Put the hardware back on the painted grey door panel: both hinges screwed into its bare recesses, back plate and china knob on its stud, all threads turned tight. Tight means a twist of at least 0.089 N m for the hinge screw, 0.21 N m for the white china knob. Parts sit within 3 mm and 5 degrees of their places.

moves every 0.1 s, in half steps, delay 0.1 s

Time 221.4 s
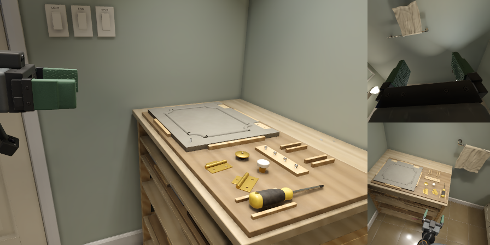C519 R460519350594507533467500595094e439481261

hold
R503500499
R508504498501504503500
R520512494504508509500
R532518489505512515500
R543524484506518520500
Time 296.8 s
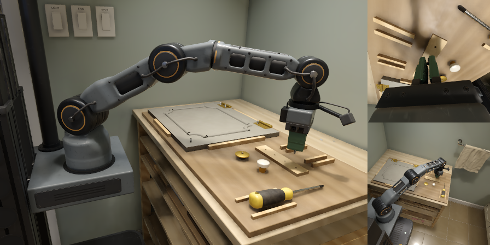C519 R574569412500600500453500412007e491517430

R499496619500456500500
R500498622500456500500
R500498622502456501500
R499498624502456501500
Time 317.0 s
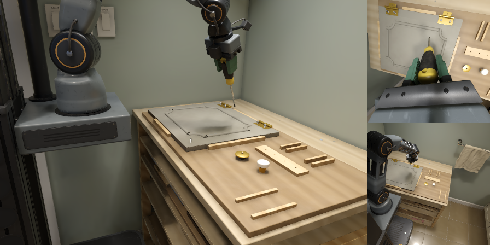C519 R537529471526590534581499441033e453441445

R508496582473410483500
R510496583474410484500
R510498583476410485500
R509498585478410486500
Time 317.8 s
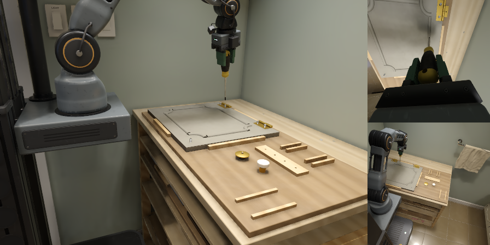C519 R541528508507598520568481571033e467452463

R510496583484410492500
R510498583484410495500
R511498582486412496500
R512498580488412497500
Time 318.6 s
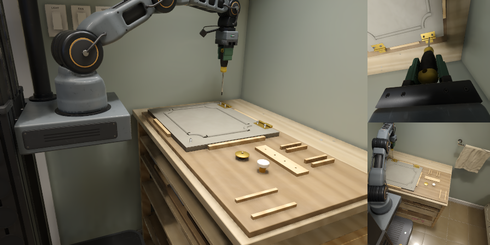C519 R545529541500600501454499589033e480481487

R503524511500490500500
R501522503
R500512500
R501502498500500500500
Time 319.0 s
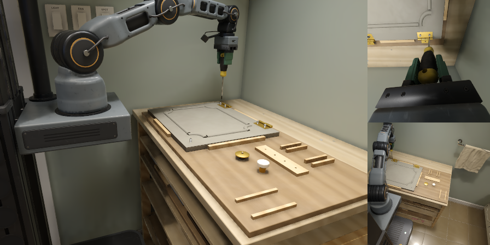C519 R545534543500600500447500585033e481484488

hold
hold
hold
R499508502
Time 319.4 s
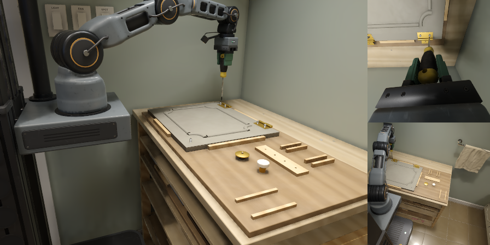C519 R545534543500600500447500585033e481484488

R499518502
R499518502
R500514500500508500500
R501508498500546500500
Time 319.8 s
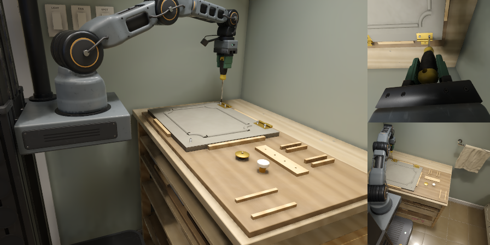C519 R545538543500600500449500586033e481485488

R499504497500590500500
R499504497498610499500
R498504496498612499500
R498504496497614501500
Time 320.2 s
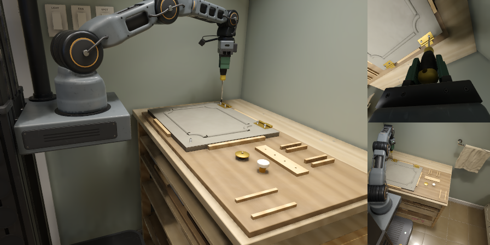C519 R545538543500600501521499598033e480483488

R497504498497614501500
R497504498497614501500
R495504497497614501500
R494504499497614501500
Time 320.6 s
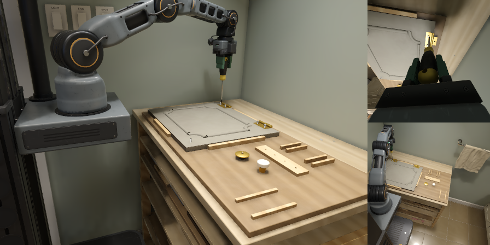C519 R544538543500600501587499548033e480482488

R496504500497614501500
R497504501499614502500
R497504501499614502500
R496504502499614502500
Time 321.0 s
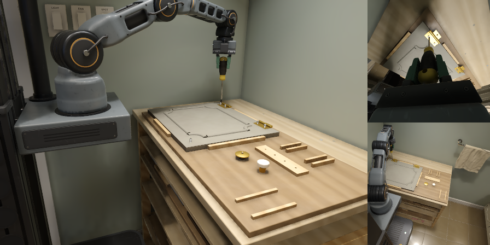C519 R544538543500600501594500466033e480482488

R498502503497614501500
R499500502497612501500
R499502502498614499500
R499502502498614499500
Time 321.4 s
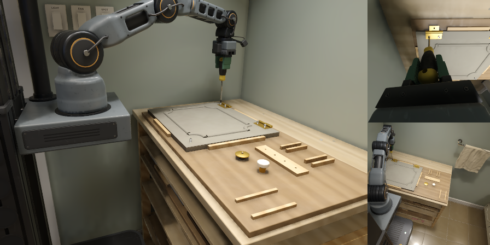C519 R544539544500600500535500406033e480483489

R501500503499612502500
R502500501499612502500
R502500501500614500500
R502500501500612500500
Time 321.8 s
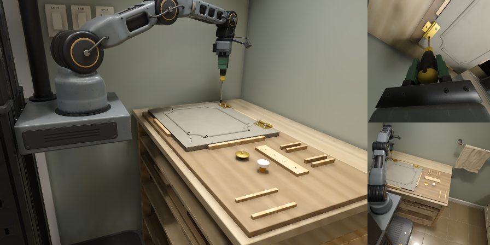C519 R544539544500600500453500412033e480485489

R503500499500612500500
R503500499500612500500
R503500499500614500500
R503500499498614499500
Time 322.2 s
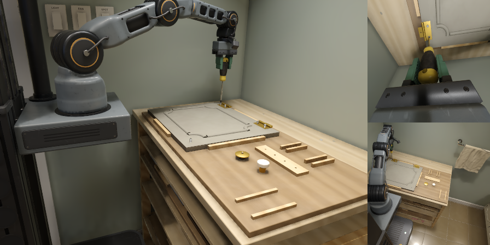C519 R545539544500600500403499478033e481486489

R503500499499612497500
R502500497501612498500
R502498497501604498500
R503492499500566500500
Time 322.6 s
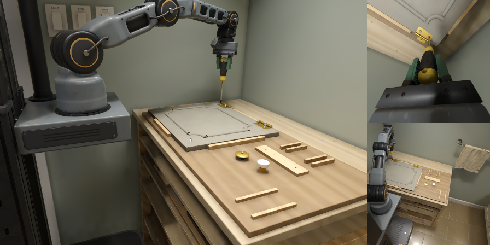C519 R545539543499600500417499556033e481486489

R502486501498516499500
R500490500501464498500
R499498502502426501500
R499500502502402501500
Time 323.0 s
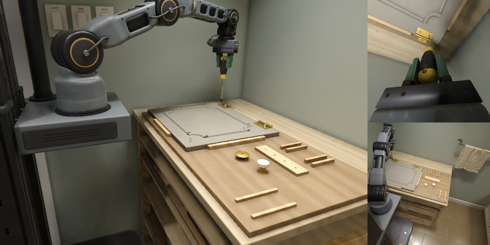C519 R545537544500600500408500540033e481486489

R498500503500390500500
R496498502500386500500
R497498501502386501500
R497500501501386503500
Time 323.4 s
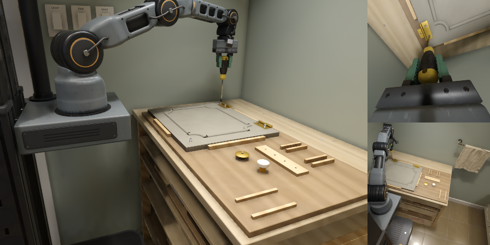C519 R545537544500600500409500458033e481485489

R496500500502384501500
R496500500502384501500
R497498498500386500500
R497500498500384500500
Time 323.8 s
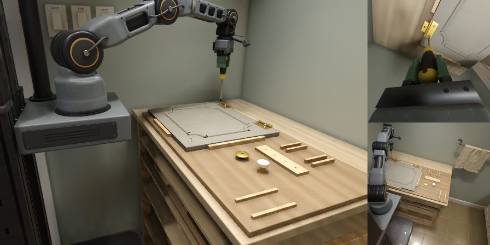C519 R544537544500600500475500403033e480484489

R497500498502386501500
R498498496502384501500
R500498496500384500500
R500498496500386500500
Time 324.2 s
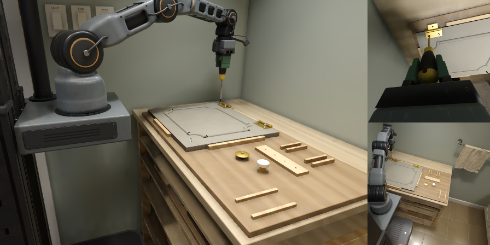C519 R544537543500600500558500418033e480483488

R499500497501386503500
R502500497501386503500
R502500497500386500500
R502498497502384501500
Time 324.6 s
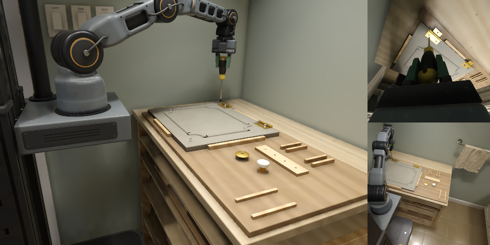C519 R544537543500600500600500492033e480483488

R501498498502386501500
R504500498502384501500
R503500499502392501500
R503506499500434500500
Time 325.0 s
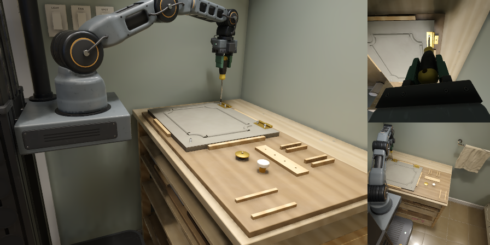C519 R544537542499600500572501569033e480483488

R502512501
R500508500500496500500
hold
hold
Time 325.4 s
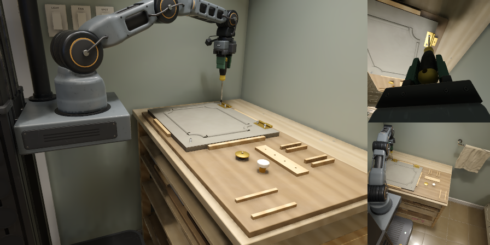C519 R544538542500600500564500577033e480483488

R498506499500548500500
R497506501500596500500
R496506502500614500500
R496506502498614499500
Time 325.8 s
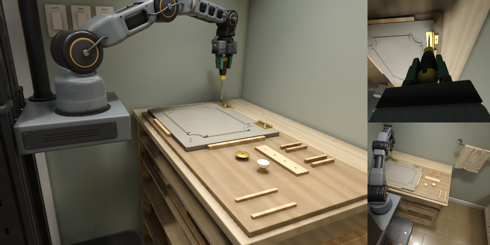C519 R544538542500600500595500531033e480483488

R496506502500616500500
R498506503500614500500
R498506503500614500500
R497506505500616500500
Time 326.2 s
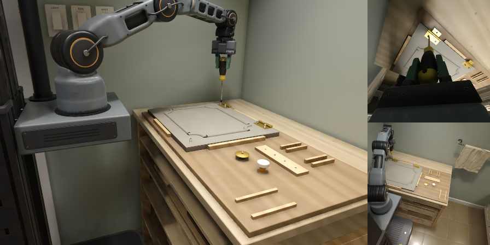C519 R544538543501600499586499449033e480483488

R500506504500616500500
R500506504502614501500
R500506504502614501500
R501506506500616500500
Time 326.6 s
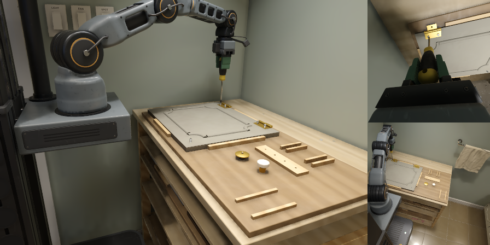C519 R544538543500600499516499401033e480484489

R501506506500614500500
R502506504501616498500
R504504500501616498500
R503502499500612500500
